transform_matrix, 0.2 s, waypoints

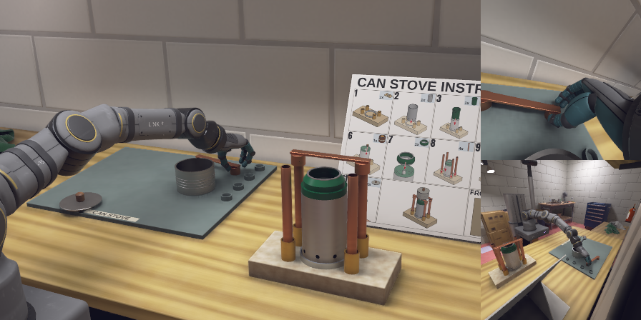R 781 -38 36, 37 17 -92, 76 -62 19, 24, tips 13 22 105, 18 59 105, 3 59 105. Base. Camera -420 -670 573, 83 43 -36, 44 -90 -5
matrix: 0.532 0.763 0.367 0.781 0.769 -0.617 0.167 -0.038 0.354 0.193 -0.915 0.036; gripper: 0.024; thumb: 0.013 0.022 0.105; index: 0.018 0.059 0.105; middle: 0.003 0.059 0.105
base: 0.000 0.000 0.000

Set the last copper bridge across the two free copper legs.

matrix: 0.531 0.763 0.368 0.784 0.769 -0.616 0.168 -0.036 0.355 0.194 -0.914 0.028; gripper: 0.013; thumb: 0.013 0.027 0.105; index: 0.018 0.054 0.105; middle: 0.003 0.054 0.105
